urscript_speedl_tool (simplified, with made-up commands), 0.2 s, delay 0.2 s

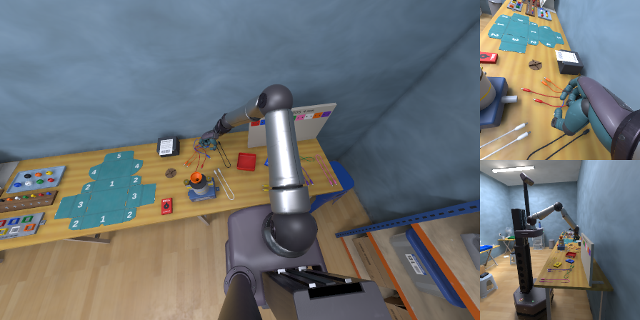R -182 765 530, -9 95 -29, -95 0 32, 10, tips 17 29 106, 17 65 108, 6 43 74, -10 40 66, -21 39 60. Base. Camera 902, 0 86 51, 100 0 0

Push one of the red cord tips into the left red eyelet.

speedl(in_tool([-0.042, 0.036, 0.111, 0.02, 0.03, -0.07]), a=5)
rq_move(229)
set_thumb([0.000, 0.000, 0.000])
set_index([0.000, 0.000, 0.000])
set_middle([0.000, 0.000, 0.000])
set_ring([0.000, 0.000, 0.000])
set_little([0.000, 0.000, 0.000])
set_base([0.000, 0.000, 0.00])
